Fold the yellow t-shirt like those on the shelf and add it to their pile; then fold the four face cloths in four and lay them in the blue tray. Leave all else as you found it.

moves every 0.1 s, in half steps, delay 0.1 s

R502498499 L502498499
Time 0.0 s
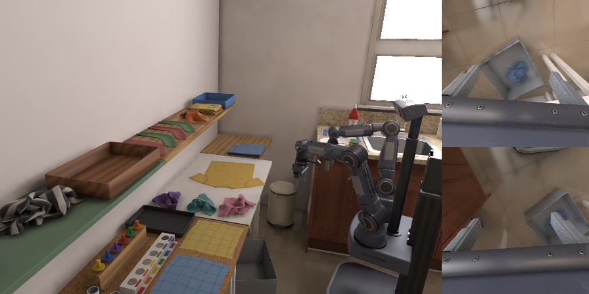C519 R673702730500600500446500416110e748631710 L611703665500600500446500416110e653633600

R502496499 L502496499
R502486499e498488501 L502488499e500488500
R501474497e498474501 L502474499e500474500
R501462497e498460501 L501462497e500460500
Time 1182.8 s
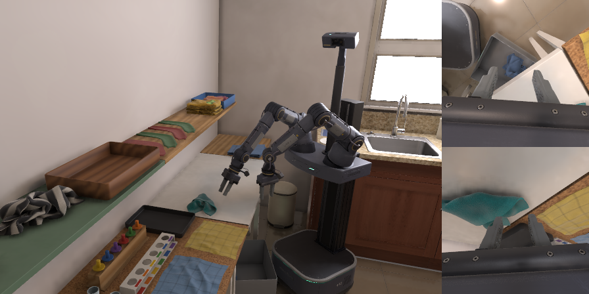C519 R502711653456587476548500412039e575604698 L561706635500600500414500448055e617592631

hold
hold
R476516484496488506500
R451536467491474510500
R437548459490468513500
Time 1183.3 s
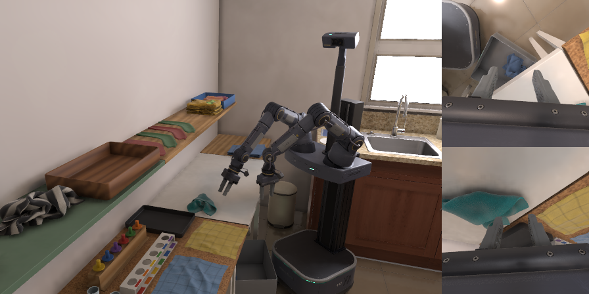C519 R499713651455585472553500415039e569610701 L561706635500600500414500448055e617592631

R436544458490468513500
R440544456488468514500
R441546460488470514500
R462552477492482508500
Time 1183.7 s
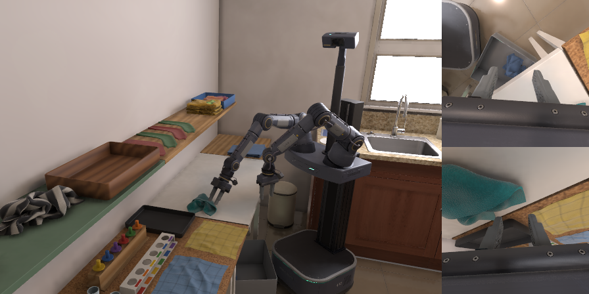C519 R486723642456579457570500429039e557630710 L561706635500600500414500448055e617592631

R483560492
R500544500
R503520501
R503504501499500503497
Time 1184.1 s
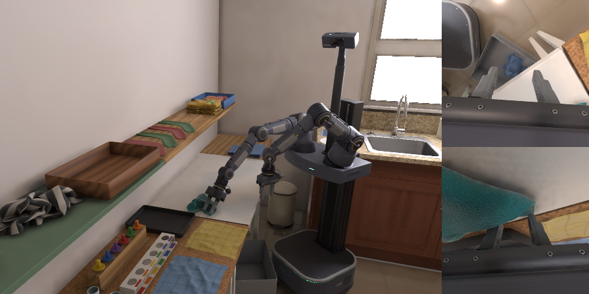C519 R483733640457577453574500433039e556642711 L561706635500600500414500448055e617592631

R503504503
R503502501
R503502501500500500496
R503502501500500500508
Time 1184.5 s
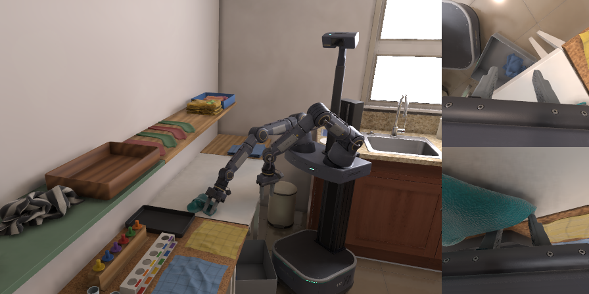C519 R482733640456576452574500433039e556643711 L561706635500600500414500448055e617592631

hold
hold
R503500503499500498510
hold
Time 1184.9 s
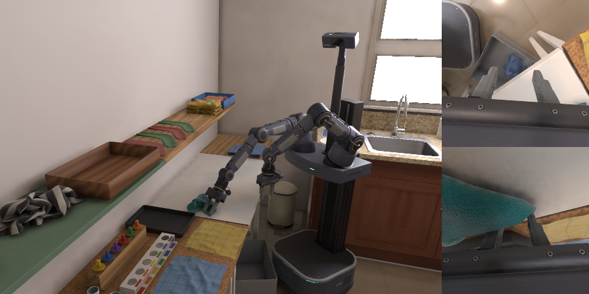C519 R483733640457576452574500433047e556643711 L561706635500600500414500448055e617592631

R503502503500500500490
hold
hold
hold
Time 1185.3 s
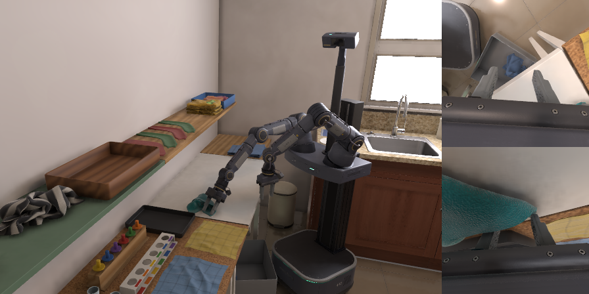C519 R483733640456576452574500433048e556643712 L561706635500600500414500448055e617592631

hold
R503500501502500499495
hold
hold
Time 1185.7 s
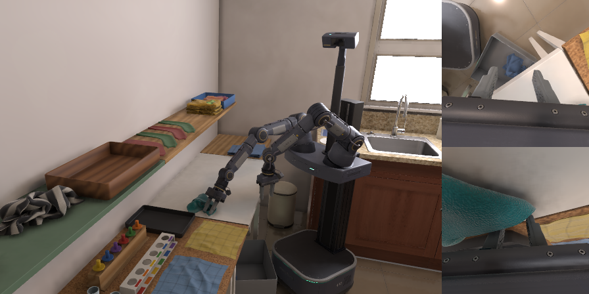C519 R482733640456576452574500433033e556643711 L561706635500600500414500448055e617592631

hold
R504500500499500498496
hold
hold
